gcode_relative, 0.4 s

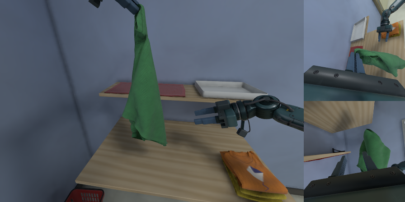R 550 -115 1124, 21 90 -39, -98 19 -9, 49. L 490 113 1477, 66 -60 -46, -57 0 -82, 3. Base. Head 8 24. Camera 121 13 1377, 90 13 -41, 14 -99 0

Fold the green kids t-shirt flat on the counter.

T1 G91 G1 X8.8 Y13.0 Z3.9 A12.6 B0.7 C3.1 S49.4
T2 G91 G1 X0.0 Y0.0 Z0.0 A0.0 B0.0 C0.0 S0.0
